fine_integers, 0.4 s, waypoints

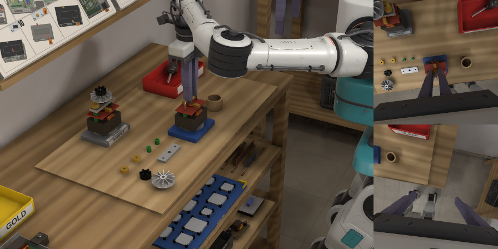R 355 -153 205, 0 0 -100, 0 -100 0, 128. L 486 233 124, 0 0 -100, -4 -100 0, 16. Base. Camera -198 1517 955, 40 -74 -54, -89 -46 -3
35511,-15326,20471,-31414,19,4,12800,48589,23313,12441,31403,-613,-48,1602,0,0,0

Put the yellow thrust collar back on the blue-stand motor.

35509,-15307,20467,-31414,19,5,12800,48602,23322,10679,31395,-620,-15,942,7,0,-1
